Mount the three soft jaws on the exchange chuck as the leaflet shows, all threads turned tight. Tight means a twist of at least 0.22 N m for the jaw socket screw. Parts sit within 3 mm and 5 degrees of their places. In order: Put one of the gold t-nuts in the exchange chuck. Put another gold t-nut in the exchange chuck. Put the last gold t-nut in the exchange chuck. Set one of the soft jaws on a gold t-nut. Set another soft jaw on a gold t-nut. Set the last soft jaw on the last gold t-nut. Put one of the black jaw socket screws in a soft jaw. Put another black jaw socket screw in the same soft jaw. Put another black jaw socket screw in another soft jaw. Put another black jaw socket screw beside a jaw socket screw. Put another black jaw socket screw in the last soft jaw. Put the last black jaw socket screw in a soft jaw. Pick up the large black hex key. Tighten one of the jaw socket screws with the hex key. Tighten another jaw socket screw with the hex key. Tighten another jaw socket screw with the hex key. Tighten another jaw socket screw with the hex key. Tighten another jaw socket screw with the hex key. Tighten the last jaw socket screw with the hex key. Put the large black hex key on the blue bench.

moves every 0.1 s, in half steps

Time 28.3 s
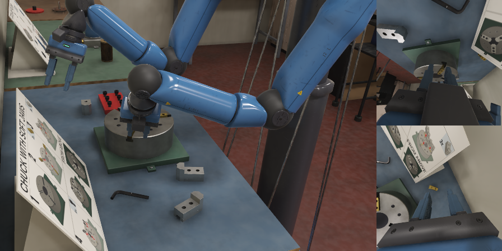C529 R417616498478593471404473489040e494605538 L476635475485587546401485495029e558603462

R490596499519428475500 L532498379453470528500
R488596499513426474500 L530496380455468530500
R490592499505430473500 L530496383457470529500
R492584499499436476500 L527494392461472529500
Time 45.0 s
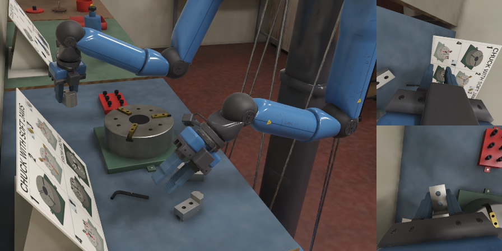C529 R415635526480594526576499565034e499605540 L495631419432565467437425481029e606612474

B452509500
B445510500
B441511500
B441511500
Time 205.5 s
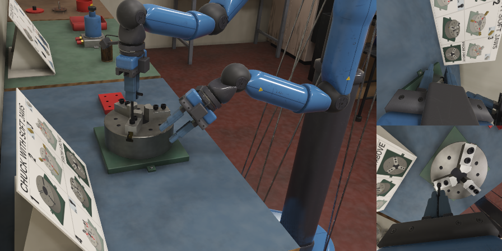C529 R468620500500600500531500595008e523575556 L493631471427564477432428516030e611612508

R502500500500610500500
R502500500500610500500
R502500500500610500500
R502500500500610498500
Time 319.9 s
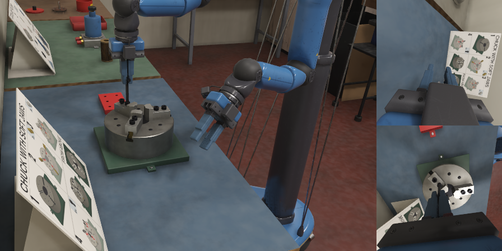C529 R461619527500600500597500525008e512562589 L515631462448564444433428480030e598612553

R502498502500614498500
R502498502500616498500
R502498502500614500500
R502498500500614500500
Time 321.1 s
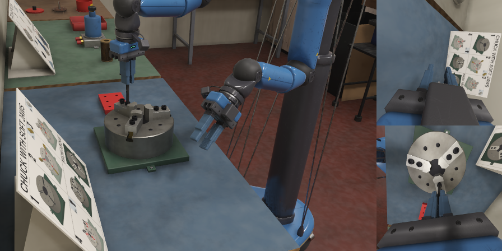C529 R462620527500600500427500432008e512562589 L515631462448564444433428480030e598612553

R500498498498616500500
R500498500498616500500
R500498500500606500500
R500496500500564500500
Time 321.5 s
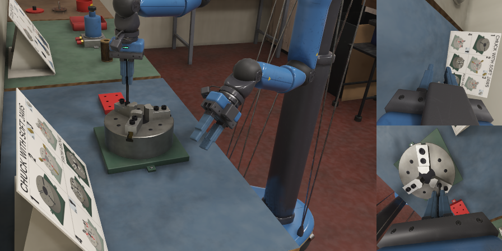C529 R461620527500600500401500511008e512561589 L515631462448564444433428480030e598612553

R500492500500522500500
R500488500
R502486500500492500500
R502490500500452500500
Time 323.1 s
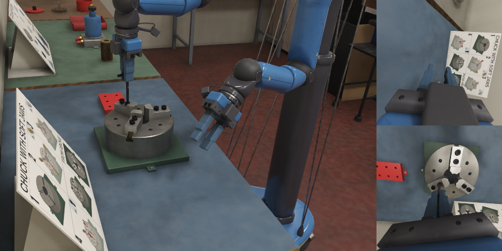C529 R461617527500600500568499426008e512562589 L515631462448564444433428480030e598612553

R500498500500386502500
R500500500500388500500
R498498500500388500500
R500500500500386500500
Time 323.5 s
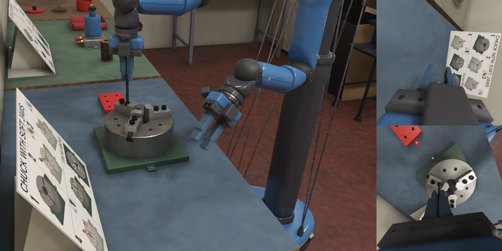C529 R461617527500600500600500493008e512562589 L515631462448564444433428480030e598612553

R500500500500388502500
R500498498500388502500
R500498498500386500500
R500498500500386500500
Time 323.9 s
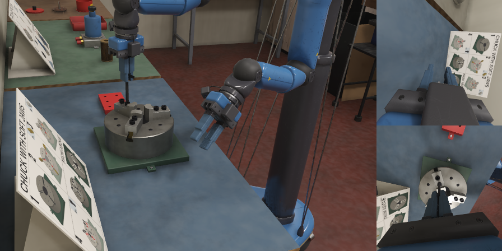C529 R461617527500600500562500579008e512561589 L515631462448564444433428480030e598612553

R500498500500388500500
R502498500500388500500
R502498498500394500500
R502500500500426500500
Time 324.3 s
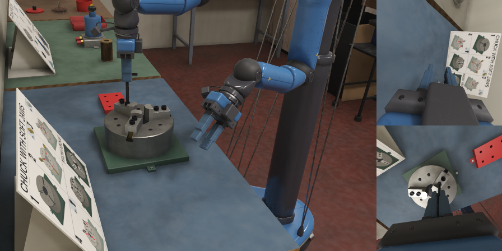C529 R461617527500600500482500598008e512560589 L515631462448564444433428480030e598612553

R500500500500460500500
R500504500500484500500
R500506500
R500506500
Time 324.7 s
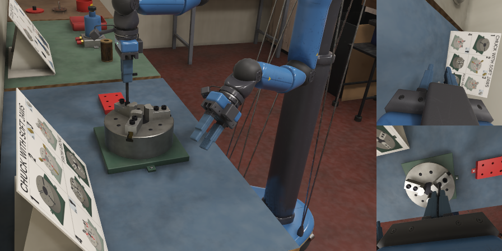C529 R461618527500600500465500594008e511560589 L515631462448564444433428480030e598612553

R500506500
hold
hold
hold
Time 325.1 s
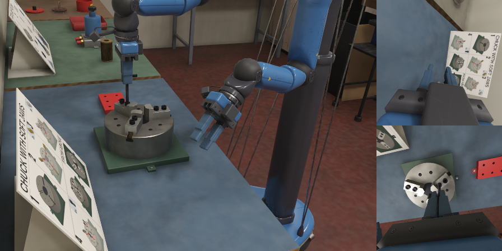C529 R461619527500600500465500594008e511560588 L515631462448564444433428480030e598612553

R500500502500548500500
R500502502500596500500
R500502502500612500500
R500500502500614500500
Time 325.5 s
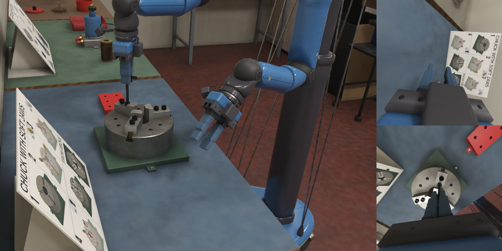C529 R461619527500600499532500595008e512561589 L515631462448564444433428480030e598612553

R500500502500616500500
R500500502500614500500
R500500502502614500500
R500500502502616500500
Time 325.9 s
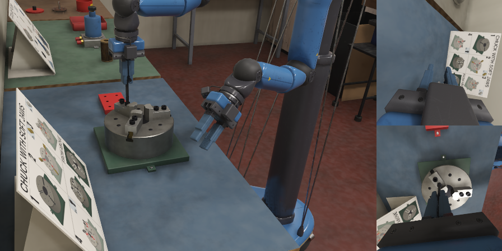C529 R461619527500600500593500536008e512561589 L515631462448564444433428480030e598612553

R502500502500616500500
R502500502500614500500
R502500502500614498500
R502500502500616498500
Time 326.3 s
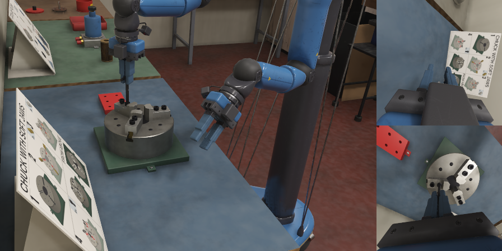C529 R461619527500600500587500450008e512562589 L515631462448564444433428480030e598612553

R502500502500616500500
R502500502500614500500
R502500500500614500500
R502500500500614498500
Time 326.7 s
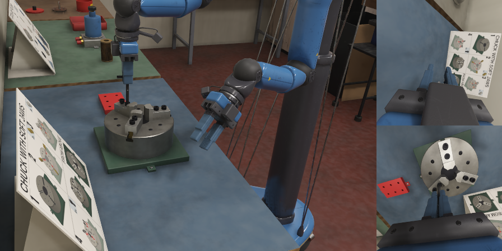C529 R461619527499600500517500401008e512562589 L515631462448564444433428480030e598612553

R502500500500616498500
R502500500500616498500
R502500498500616500500
R502500498500614500500
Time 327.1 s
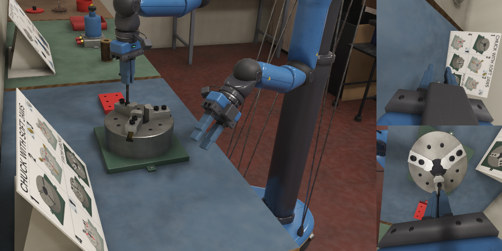C529 R461620527500600500443500418008e512562589 L515631462448564444433428480030e598612553

R502500500500614500500
R500500500500616500500
R500500500500614498500
R500500500498606500500
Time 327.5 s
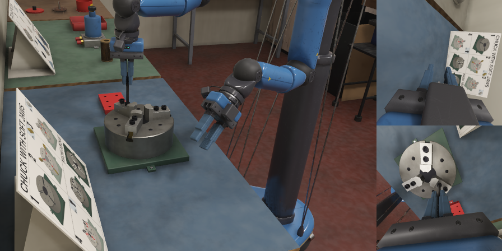C529 R461620527500600500400500491008e512561589 L515631462448564444433428480030e598612553

R500498500500566500500
R500494500500524500500
R500490500
R500486500500492500500
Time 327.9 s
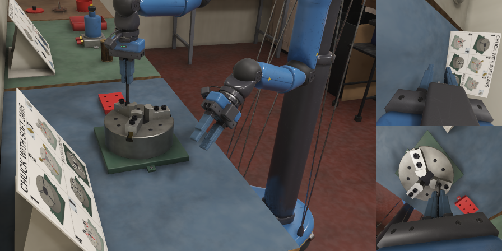C529 R461619527500600500402500520008e512562589 L515631462448564444433428480030e598612553

R502488500500450500500
R502496502500408500500
R502500502500392500500
R500500502500390500500
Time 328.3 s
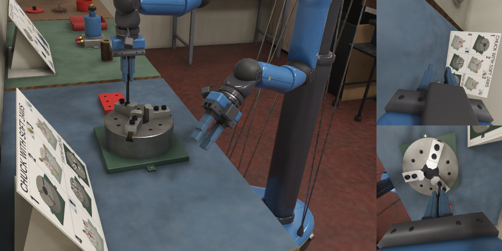C529 R462618527500600500411500455008e512562589 L515631462448564444433428480030e598612553

R500500502500388500500
R500500502500386500500
R500498502500386500500
R500498502500386500500
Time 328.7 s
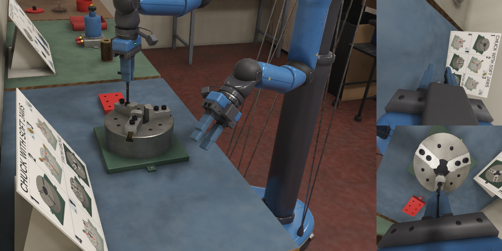C529 R462618527500600500478500403008e512562589 L515631462448564444433428480030e598612553

R500498500500388500500
R500500500500388500500
R500500502500388502500
R498500502500388502500
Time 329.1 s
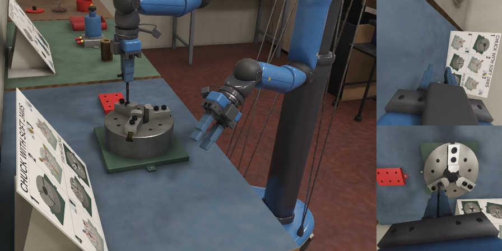C529 R461618527500600500559500419008e512562589 L515631462448564444433428480030e598612553

R498498500500388500500
R498498500500386500500
R500498500500386500500
R500498500500388502500
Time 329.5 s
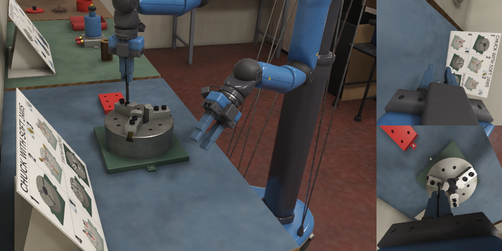C529 R461618527500600500600500493008e512562589 L515631462448564444433428480030e598612553

R500498500500388502500
R500500500500386500500
R500500498500386500500
R500500498500388500500
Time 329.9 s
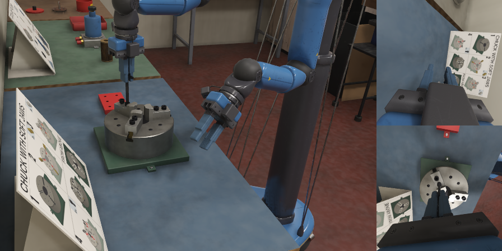C529 R461618527500600500577500564008e512561589 L515631462448564444433428480030e598612553

R500498498500388502500
R500498500500388502500
R502498500500386500500
R502498500500394500500
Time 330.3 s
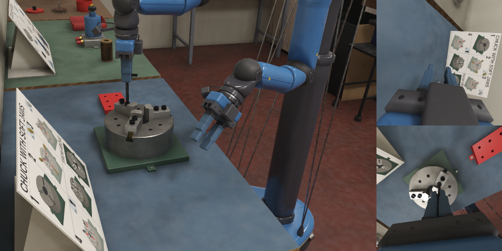C529 R461618527500600500501500600008e512561589 L515631462448564444433428480030e598612553

R502500500500426500500
R502502500500460500500
R500502498500484500500
R500504500
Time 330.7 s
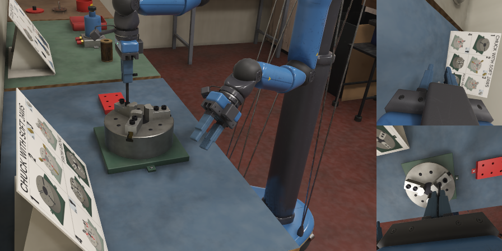C529 R461618527500600500464500593008e512561589 L515631462448564444433428480030e598612553

R500506500
R500506500
R500502500
hold
hold
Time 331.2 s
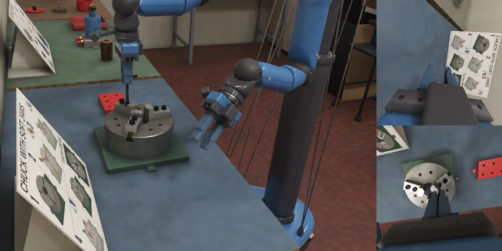C529 R461619527500600500465500593008e512560588 L515631462448564444433428480030e598612553

R500500502500546500500
R500502502500594500500
R500502502500610500500
R500502502500610500500
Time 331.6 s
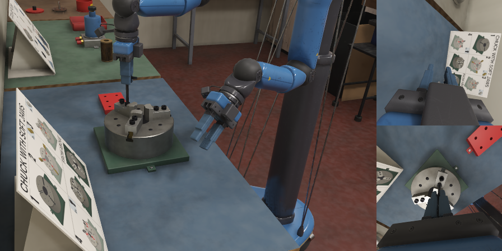C529 R461620527500600500530500595008e512561589 L515631462448564444433428480030e598612553

R500500502500610500500
R500500502500610500500
R500500502500610500500
R500500502500610500500
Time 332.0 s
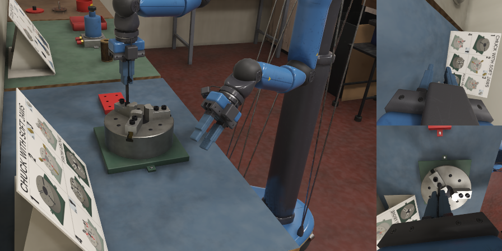C529 R461620527500600500591500541008e512562589 L515631462448564444433428480030e598612553

R500500502500610498500
R500500502500610498500
R502500502500610500500
R502500502500610500500
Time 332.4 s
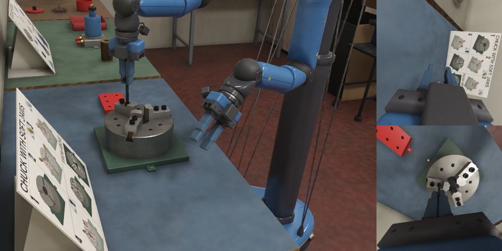C529 R461620527500600499591500459008e512562589 L515631462448564444433428480030e598612553

R502500502500610500500
R502500500500612498500
R502500500500612498500
R502500500500610498500
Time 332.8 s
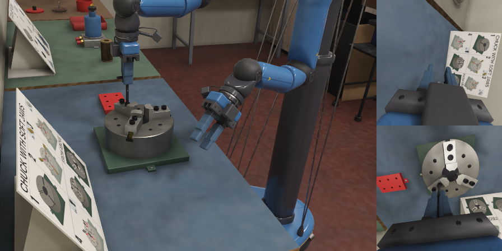C529 R461620527500600499529500404008e512562589 L515631462448564444433428480030e598612553

R502500500500610500500
R502500500500610500500
R502500500500610498500
R502500500500602498500
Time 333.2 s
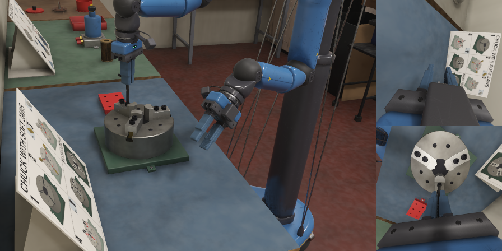C529 R461620527500600500448500414008e512562589 L515631462448564444433428480030e598612553

R502498500500564500500
R502494500500522500500
R500490500
R500486500500492500500
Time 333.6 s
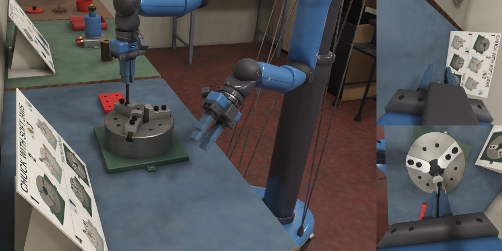C529 R461619527500600500434500425008e512562589 L515631462448564444433428480030e598612553

R502490502500454500500
R502496502500414500500
R500500502500396500500
R498500500500392500500
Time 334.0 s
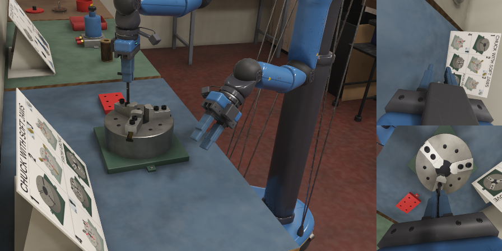C529 R462618527500600500492500400008e512562589 L515631462448564444433428480030e598612553

R498498500500392500500
R498498502500392500500
R500500502500392500500
R500500500500392500500
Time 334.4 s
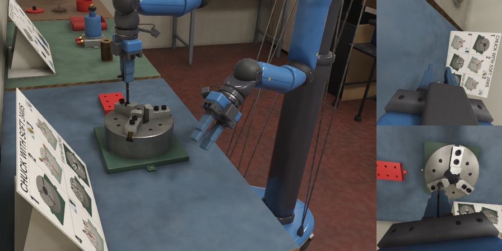C529 R461618527500600500568499427008e512562589 L515631462448564444433428480030e598612553

R500498500500392502500
R500498500500392502500
R500500500500392500500
R498498500500392500500
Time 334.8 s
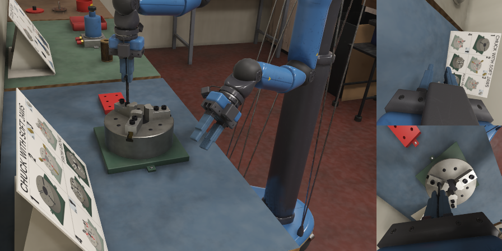C529 R461618527500600500600500491008e512562589 L515631462448564444433428480030e598612553

R498498500500392502500
R500498500500392502500
R502500500500392500500
R500500500500392500500
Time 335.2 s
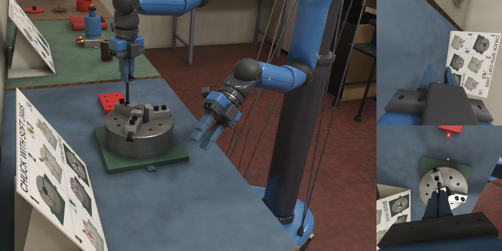C529 R461618527500600500574500567008e512561589 L515631462448564444433428480030e598612553

R500498498500392500500
R500498498500392500500
R502498498500392502500
R502498500500398502500
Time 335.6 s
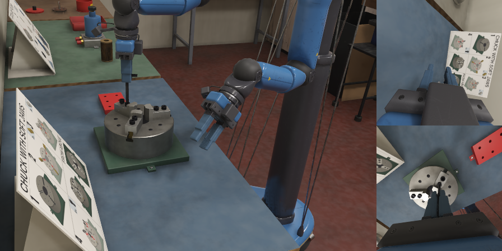C529 R461618527500600500491500600008e512561589 L515631462448564444433428480030e598612553

R502500500500428500500
R500500500500462500500
R500502500500484500500
R500506500
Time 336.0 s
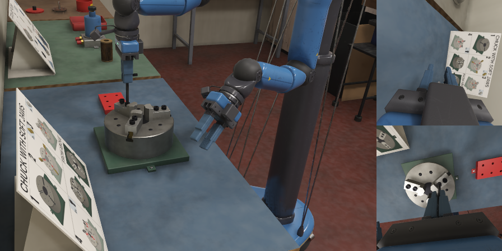C529 R461619527500600500464500593008e512561589 L515631462448564444433428480030e598612553

R500506500
R500506500
hold
hold
hold
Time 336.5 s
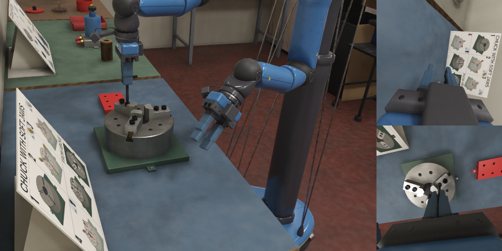C529 R461620527500600500464500593008e512561589 L515631462448564444433428480030e598612553

R500500502500544500500
R500500502500588500500
R500500502500602500500
R500500502500602500500
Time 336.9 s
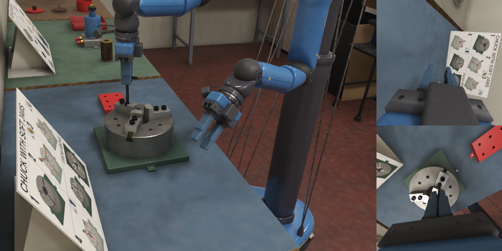C529 R461620527500600500507500600008e512561589 L515631462448564444433428480030e598612553

R500500502500604500500
R500500502500604500500
R500500502500604500500
R500500502500604500500
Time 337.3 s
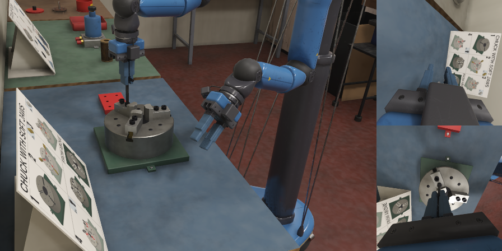C529 R461620527500600500582500557008e512562589 L515631462448564444433428480030e598612553

R500500502500604500500
R500500502500604500500
R502500502500604498500
R502500502500604498500
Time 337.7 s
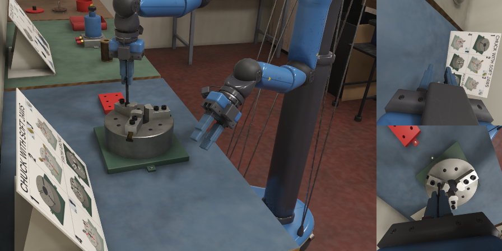C529 R461620527500600500600500491008e512562589 L515631462448564444433428480030e598612553

R502500502500604500500
R502500502502604500500
R502500500502604500500
R502500500500596500500
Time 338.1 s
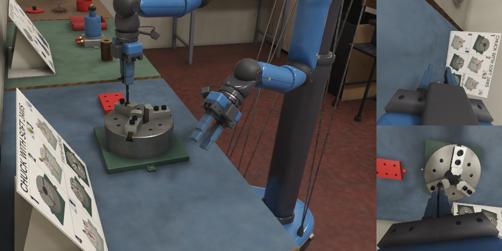C529 R461620527500600500563500422007e512562589 L515631462448564444433428480030e598612553

R502498502500558500500
R500494502500520498500
R500490500500504498500
R500486500500492500500
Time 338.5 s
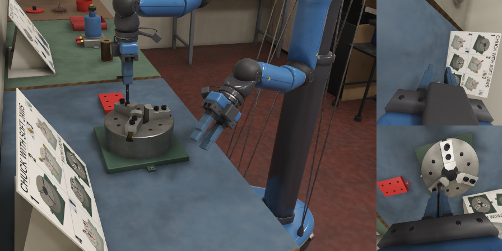C529 R461619527500600500531500405008e512562589 L515631462448564444433428480030e598612553

R502490502500450500500
R502496502500408500500
R498500500500390500500
R498500500500384500500
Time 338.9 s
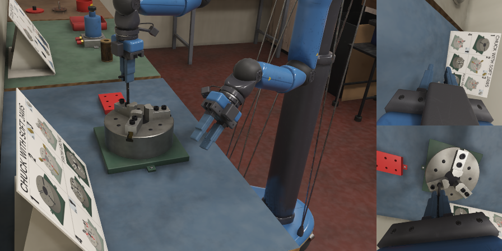C529 R462618527500600500571500430008e512562589 L515631462448564444433428480030e598612553

R498498500500384500500
R498498500500386500500
R500498500500386502500
R500498498498384502500
